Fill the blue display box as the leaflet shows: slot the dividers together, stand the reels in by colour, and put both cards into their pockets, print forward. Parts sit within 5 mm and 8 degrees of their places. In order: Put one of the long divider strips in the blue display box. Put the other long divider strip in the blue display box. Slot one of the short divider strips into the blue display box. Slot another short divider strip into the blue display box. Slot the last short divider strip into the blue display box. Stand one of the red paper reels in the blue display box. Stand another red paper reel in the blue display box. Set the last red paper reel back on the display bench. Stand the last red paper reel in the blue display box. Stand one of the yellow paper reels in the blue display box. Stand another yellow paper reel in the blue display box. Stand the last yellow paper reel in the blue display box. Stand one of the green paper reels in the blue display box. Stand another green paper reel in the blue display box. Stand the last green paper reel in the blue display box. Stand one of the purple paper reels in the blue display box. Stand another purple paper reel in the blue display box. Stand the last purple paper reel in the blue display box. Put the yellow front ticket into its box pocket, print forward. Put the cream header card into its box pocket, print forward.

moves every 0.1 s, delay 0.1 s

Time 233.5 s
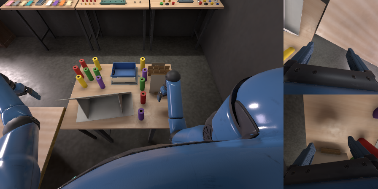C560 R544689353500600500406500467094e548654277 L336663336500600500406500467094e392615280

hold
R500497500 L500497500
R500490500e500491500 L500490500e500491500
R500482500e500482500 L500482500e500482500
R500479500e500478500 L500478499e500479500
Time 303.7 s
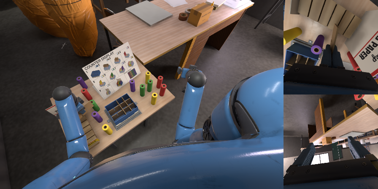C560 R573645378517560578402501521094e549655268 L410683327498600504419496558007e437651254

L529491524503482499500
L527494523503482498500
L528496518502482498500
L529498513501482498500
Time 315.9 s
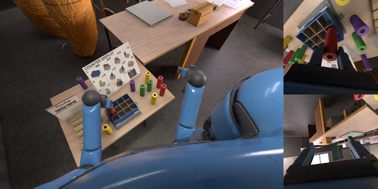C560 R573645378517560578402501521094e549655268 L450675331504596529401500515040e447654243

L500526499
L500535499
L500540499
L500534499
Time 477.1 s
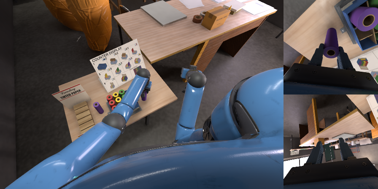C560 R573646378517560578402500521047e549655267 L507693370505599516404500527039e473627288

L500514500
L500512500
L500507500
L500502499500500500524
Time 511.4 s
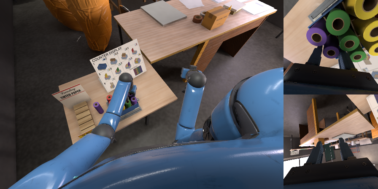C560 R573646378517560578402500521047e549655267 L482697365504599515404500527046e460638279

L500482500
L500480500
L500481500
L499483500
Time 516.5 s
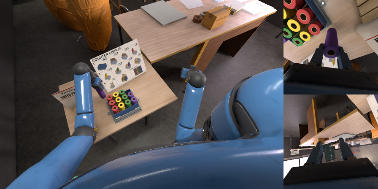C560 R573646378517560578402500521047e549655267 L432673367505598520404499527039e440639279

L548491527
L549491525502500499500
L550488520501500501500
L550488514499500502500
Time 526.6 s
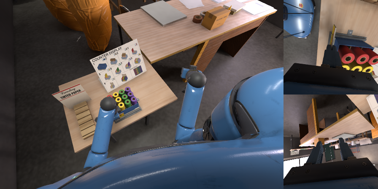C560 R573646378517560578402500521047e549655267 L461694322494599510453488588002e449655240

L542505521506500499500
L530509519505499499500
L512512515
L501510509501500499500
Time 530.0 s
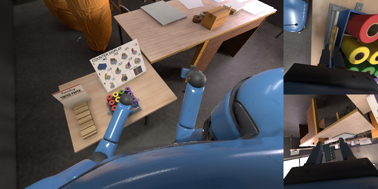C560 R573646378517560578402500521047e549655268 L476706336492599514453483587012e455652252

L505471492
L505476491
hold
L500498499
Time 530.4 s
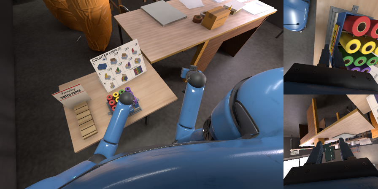C560 R573646378517560578402500521047e549655267 L478696333492598515453482586013e455652250

hold
hold
hold
L497493501500500499535
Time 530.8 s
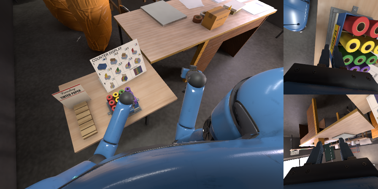C560 R573646378517560578402500521047e549655267 L478695332491598515453483586013e455652250

L491484502500500497500
L480477503500500495500
L469473505501501494500
L461475508501501493500
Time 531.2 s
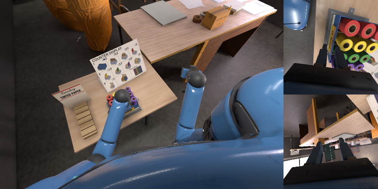C560 R573646378517560578402500521047e549655267 L473689334496599515452485586030e453652251

L456480510500501493500
L453485511500501493500
L452489512500500494500
L452491512500500495500
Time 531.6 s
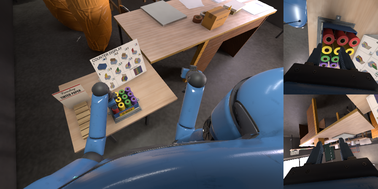C560 R573646378517560578402500521047e549655267 L454680338507598516452489587048e447651254

L451491512501500494500
L452490511501500494500
L452489511501500494500
L452487511502501494500
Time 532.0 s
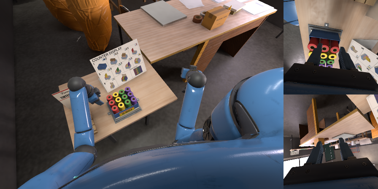C560 R573646378517560578402500521047e549655267 L433676343517597517451493587048e439649261

L452486510502501494500
L452486509501500495500
L452487509501500495500
L452488509502500494500
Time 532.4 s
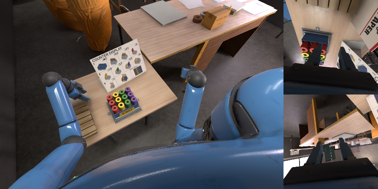C560 R573646378517560578402500521047e549655267 L411670348526595519452496588048e427643269

L452488508502500494500
L451488508502500494500
L451488509502500494500
L453491507502500494500
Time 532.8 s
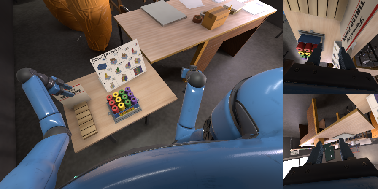C560 R573646378517560578402500521047e549655267 L392665352534592520452498588048e412633277

L456495506503500494500
L470502503502500496500
L485508500501500498500
L495507500
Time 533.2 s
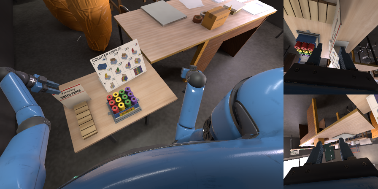C560 R574646378517560578402500521047e549655267 L371663355544587523452501588048e399619282

L499502500
hold
hold
L505507503
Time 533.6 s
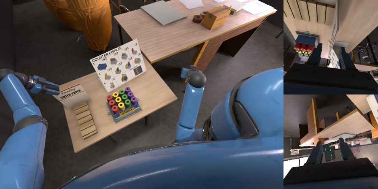C560 R573646378517560578402500521047e549655267 L370665355544586524452500588048e397618282

L510515506
L515521508
L518523509
L517521508500499500500
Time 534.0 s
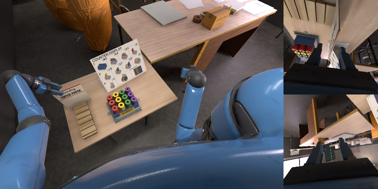C560 R573646378517560578402500521047e549655267 L374670357544586524452500588048e400620282

L513516507
L506509503
L501502500
hold
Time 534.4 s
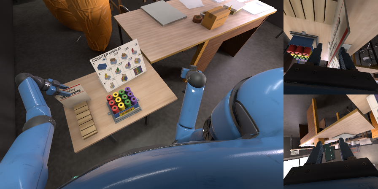C560 R573646378517560578402500521047e549655267 L379678360544586524452501588048e402621283

L500499500500500500460
L500500500500500501460
L500500500500500501460
hold
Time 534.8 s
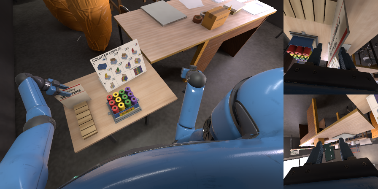C560 R573646378517560578402500521047e549655267 L379678360544587524452500588048e403621283

L500499500500500500462
hold
hold
hold
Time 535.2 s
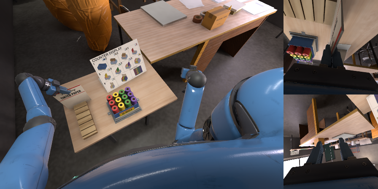C560 R573646378517560578402500521047e549655267 L379678360543587524452500588007e403621283

hold
hold
L501499500
L501492500
L500483499
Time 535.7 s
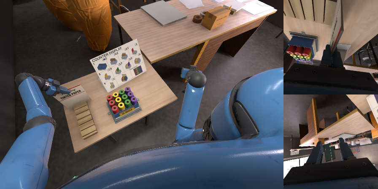C560 R573646378517560578402500521047e549655267 L379678360543587524452500588007e403622283

L500469499
L502458500
L512458504500500499500
L525465508500500498500
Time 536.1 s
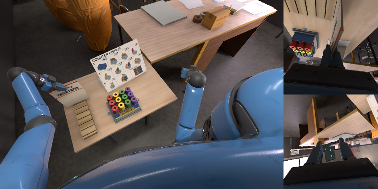C560 R573646378517560578402500521047e549655267 L379667360543587524451500587007e403622283

L538481511499501498500
L546495513499501498500
L549498514499500498500
L549495513499500498500
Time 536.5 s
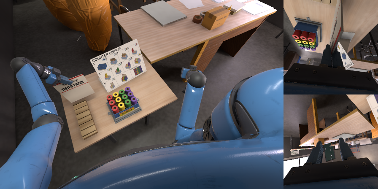C560 R573646378517560578402500521047e549655267 L395656365545586523452502588007e410624285

L549494513500500498500
L549496512500500498500
L550497512
L550497512499500498500
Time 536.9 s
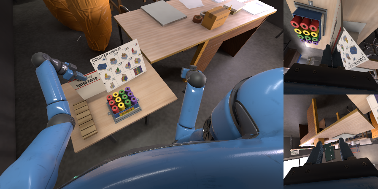C560 R573646378517560578402500521047e549655267 L417654370547585522452504587007e420627287

L550497511
L549497511500500498500
L548497510500500498500
L544498508
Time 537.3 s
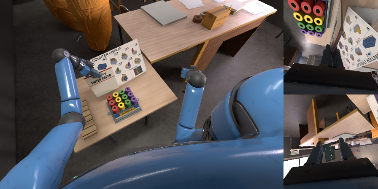C560 R573646378517560578402500521047e549655267 L439653375549584521452506587007e430629289

L530504503500500499500
L516508498
L506506498
hold
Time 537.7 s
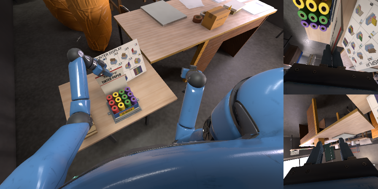C560 R573646378517560578402500521047e549655267 L453655377550584521452507587007e436630289

hold
hold
hold
L502500499
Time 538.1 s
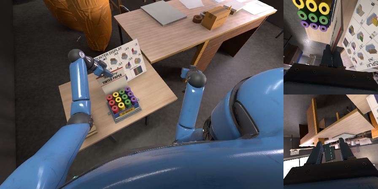C560 R573646378517560578402500521047e549655267 L454655377550584521452507587007e436630289

L505504494
L506509489
L503512491
L500512495
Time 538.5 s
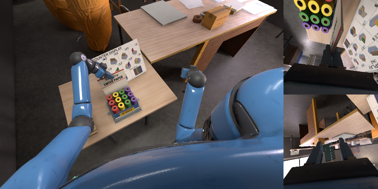C560 R573646378517560578402500521047e549655267 L455658374550584521452507587007e437632287

L495507497
L493502497
L497501499499500501500
L502502500499500503500
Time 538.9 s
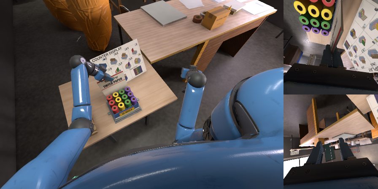C560 R573646378517560578402500521047e549655267 L454661373551583521452507587007e437634285

L505503500499500504500
L506504500499500504500
L506506500500500503500
L504506499501500502500
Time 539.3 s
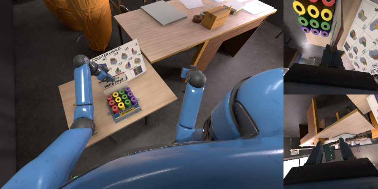C560 R573646378517560578402500521047e549655267 L456662373546586521452505587007e438634285

L503504499
hold
hold
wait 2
L501507498501500500500
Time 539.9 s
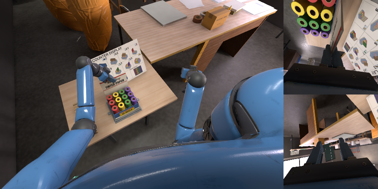C560 R573646378517560578402500521047e549655267 L457664373545587521452504588007e440635284

L502515497502500501500
L502521496502500501500
L501523497502499501500
L500520498
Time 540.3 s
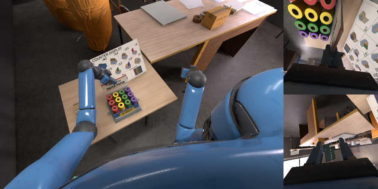C560 R573646378517560578402500521047e549655267 L458670372545587523452501588007e440637281

L500515499
L500508500
hold
hold
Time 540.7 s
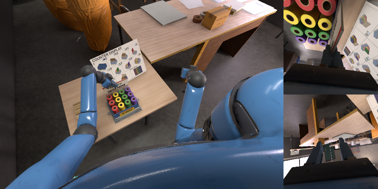C560 R573646378517560578402500521047e549655267 L458677372544587524451500587007e441639279

L500501499500500500510
L499501499500500500507
hold
hold
L500498500
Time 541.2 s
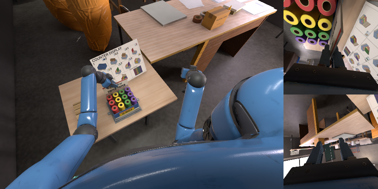C560 R573646378517560578402500521047e549655267 L458677372544587524451500587014e441639279

L501488500
L501477500
L500473500
L500474499500500500540
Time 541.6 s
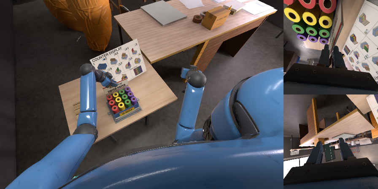C560 R573646378517560578402500521047e549655267 L458672372544587525451500587014e441638280

L500481496501500500540
L500487491502500500540
L500484482504501499538
L500477475505501499500
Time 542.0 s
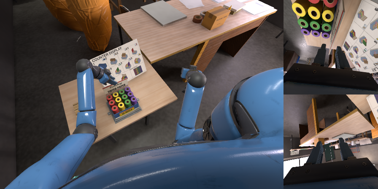C560 R573646378517560578402500521047e549655267 L458663370543586526451498587036e441639279

L500475472506500500500
L500476473506500500500
L500482480505500500500
L501489488
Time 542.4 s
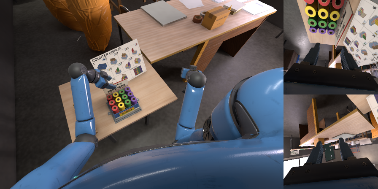C560 R573646378517560578402500521047e549655267 L458653359544583534452490587060e441644271

L501495495
L500499499
hold
hold
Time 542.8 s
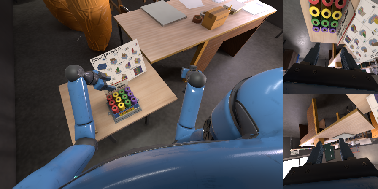C560 R573646378517560578402500521047e549655267 L458650355544583536451488587060e441645268

L500499500501500500500
hold
hold
hold
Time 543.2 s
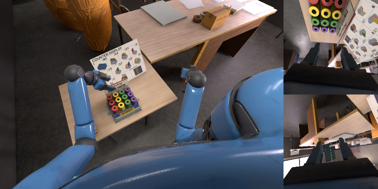C560 R573646378517560578402500521047e549655267 L458650355544582536451488587060e441645268

hold
hold
L500500499
hold
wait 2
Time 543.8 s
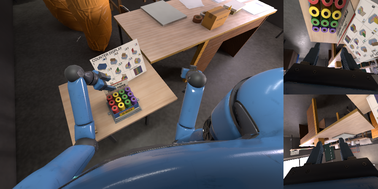C560 R573646378517560578402500521047e549655267 L458650355544582536451488587060e441646268

hold
hold
hold
hold
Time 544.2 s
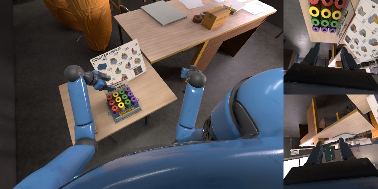C560 R573646378517560578402500521047e549655267 L458650355544582536451488587060e441646268

done
